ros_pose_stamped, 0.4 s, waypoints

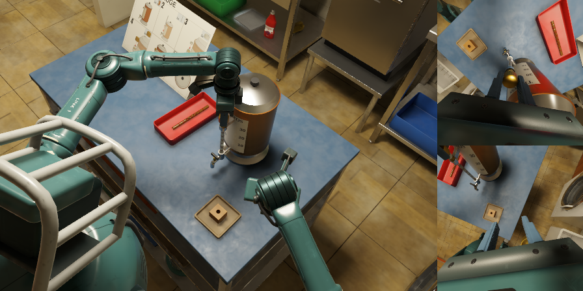R 452 -99 321, 33 26 -91, 62 -78 1, 49. L 554 183 266, 0 1 -100, 67 74 0, 29. Base. Camera 76 -329 1120, 39 43 -82, 77 -64 3
right_pose: {position: {x: 0.4522, y: -0.0990, z: 0.3210}, orientation: {x: -0.922, y: -0.322, z: -0.205, w: 0.069}}
right_gripper: {position: 0.0493}
left_pose: {position: {x: 0.5541, y: 0.1828, z: 0.2663}, orientation: {x: -0.360, y: -0.933, z: -0.003, w: 0.003}}
left_gripper: {position: 0.0289}
base: {forward: 0.0000, left: 0.0000, turn_left: 0.000}

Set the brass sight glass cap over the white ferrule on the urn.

right_pose: {position: {x: 0.4520, y: -0.0992, z: 0.3211}, orientation: {x: -0.921, y: -0.323, z: -0.205, w: 0.069}}
left_pose: {position: {x: 0.5542, y: 0.1825, z: 0.2625}, orientation: {x: -0.360, y: -0.933, z: -0.003, w: 0.002}}
left_gripper: {position: 0.0190}
